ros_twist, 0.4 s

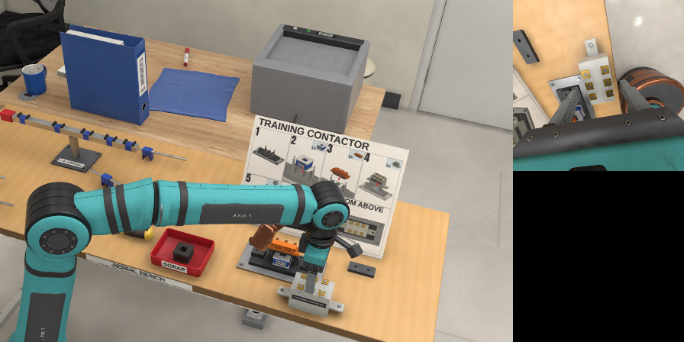R 469 -539 105, 0 0 -100, -99 -11 0, 76. Camera -531 -771 1230, 72 29 -63, 41 -91 6

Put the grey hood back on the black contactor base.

twist: {linear: {x: 0.000, y: 0.000, z: -0.077}, angular: {x: 0.00, y: 0.00, z: 0.00}}
gripper: {position: 0.076}
